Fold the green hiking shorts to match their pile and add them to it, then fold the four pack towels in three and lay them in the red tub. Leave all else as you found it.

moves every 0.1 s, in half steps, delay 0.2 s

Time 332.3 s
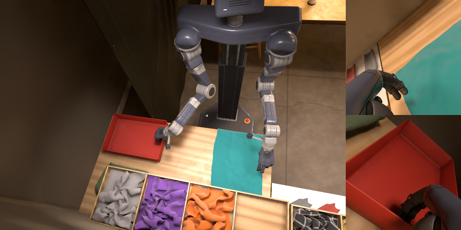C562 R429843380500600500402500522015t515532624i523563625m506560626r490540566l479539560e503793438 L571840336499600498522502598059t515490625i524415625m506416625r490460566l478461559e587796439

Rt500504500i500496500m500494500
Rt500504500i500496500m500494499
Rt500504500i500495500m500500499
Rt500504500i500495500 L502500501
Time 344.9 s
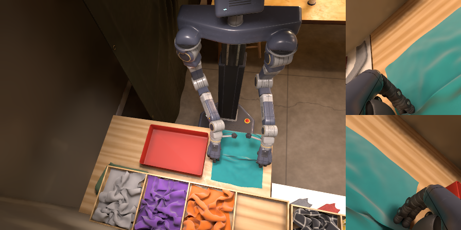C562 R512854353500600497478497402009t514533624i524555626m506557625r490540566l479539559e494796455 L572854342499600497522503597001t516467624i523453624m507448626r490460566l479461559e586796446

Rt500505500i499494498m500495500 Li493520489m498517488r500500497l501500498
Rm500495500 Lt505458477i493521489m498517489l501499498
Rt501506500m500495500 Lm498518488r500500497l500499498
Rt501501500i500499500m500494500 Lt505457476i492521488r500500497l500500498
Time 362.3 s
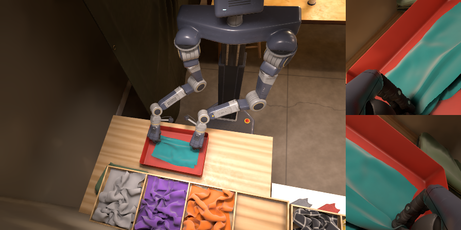C562 R419852385499600495468495405000t514538624i524547625m506549625r490543556l478542551e490797454 L479851371498600495545506589000t517463624i524453625m506455624r490457556l478458551e570792412

R504498509 L506502508
R506498516 L507500512
R507498519 L506500514
R506496516 L505498512
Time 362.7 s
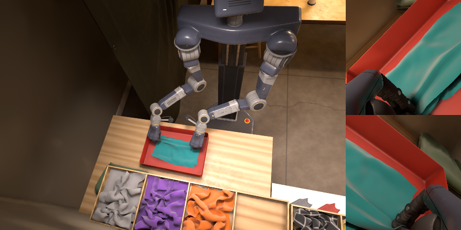C562 R420852386499600495468495405000t514538624i524547625m506549625r490543556l478542551e490797458 L480851372498600495545505589000t517463624i524453625m506455624r490457556l478458551e571793413

R503498511 L504498507
R503500505
hold
hold
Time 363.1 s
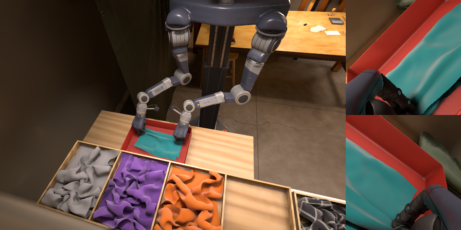C552 R430744410498600495465495407000t514538624i524547625m506549625r490543556l478542551e501690481 L489744393498600495548505588000t517463624i524453625m506455624r490457556l478458551e582686429

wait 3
R501500502
hold
hold
Rt507541476m498481487 Lt504459477i492520489m497517487
Rt505530485i495488494m499490492r500499502l500499501 Lt502469486i495511494m499508493r500501502l500501501
Rt502507496i500506499m500506498r500499503l501499503 Lt499492497i500494500m500491499r500503506l501502505
Rt501489500i500521502m500518500r500498508l501497506 Lt499510501i501482501m500481501r500502508
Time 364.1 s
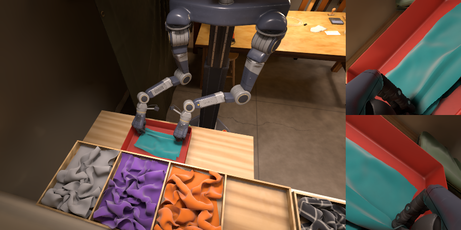C552 R430744410498600495465495407000t514538624i524547625m506549625r490543556l478542551e501690481 L489744393498600495548505588000t517463624i524452625m506455624r490457556l478458551e582686429

Rt501485501i499519501m500518501r500499505l501498507 Lt499515501i503482501m501478501r500501507l500501504
Rt500482502i499516500m500515502 Lt498516501i501485499m501483501
Rt500492501i498505499m500505501r500500502 Lt499507500i500494499m500493500r500500502l500500502
Rt500499500i499501500m500499500l500500501 Lt500501500i500499499r500500502
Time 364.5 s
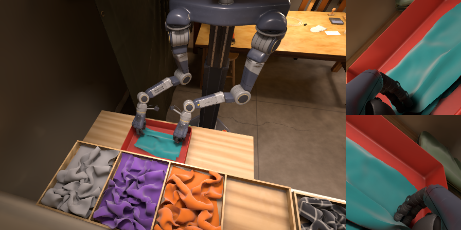C552 R430745410498600495465495407023t515529624i525566626m506567625r490541563l479539558e501690481 L489744393498600495548505588022t516471624i524434626m506434625r490459564l478460556e582686429

Rm500498500r500500502 Lm500501501l500500502
Ri500499500r500500502
Lt500496499r500500499l501501501
Lt501491499i499503500m500502499r500500497l501500499
Lt501488497i499505499m500504498l501500497
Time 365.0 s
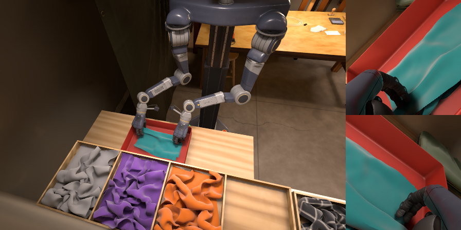C552 R430745410498600495465495407028t515525624i524568626m506568625r490541566l479539559e501690481 L489744393498600495548505588028t515475624i524431625m506432625r490459566l478460559e582686429

Lt501491498r500500497
Lt500497500i500502500m500502500r500500497l501500498
Lt499503502i500499501m500499501r500500497l500500498
Lr500500497l500500498
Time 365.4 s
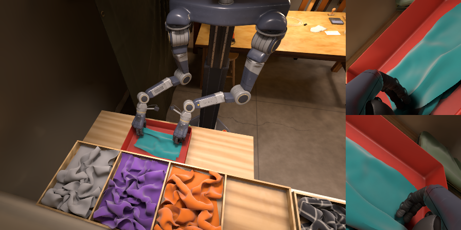C552 R430745410498600495465495407028t515525624i524568625m506568625r490541566l479539559e501690481 L489744393498600495548505588012t516463622i523436624m506435624r490459563l479460556e582686429

Lm500500501r500499498l500499499
Li500501500m500501500r500499500
Lt500501500r500500501l500500501
R497496505 L508496502r500500502l500501502
R491492510 L516492502r500500502l500501502
